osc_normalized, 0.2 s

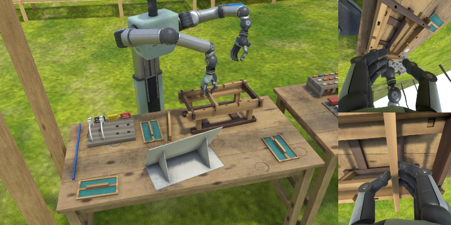R 467 135 223, -1 -4 -100, -34 -94 5, 10, tips 0 -14 144, 23 13 146, 0 13 146, -23 13 146. L 449 405 378, 30 -50 -81, 95 9 30, 33, tips 0 27 145, 23 -25 146, 0 -24 146, -23 -25 147. Base. Camera 1688 -946 1251, -69 43 -59, 56 82 -6

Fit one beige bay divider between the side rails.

[0.002, 0.000, -0.041, 0.000, 0.000, 0.000, 1.00, 0.000, 0.005, -0.006, 0.000, 0.000, 0.000, 0.000, 0.000, 0.000, 0.000, -0.007, -0.007, 0.000, 0.000, 0.000, 0.000, 0.000, 0.000, 0.47, 0.000, 0.000, 0.000, 0.000, 0.000, 0.000, 0.000, 0.000, 0.000, 0.000, 0.000, 0.000, 0.000, 0.000, 0.000]
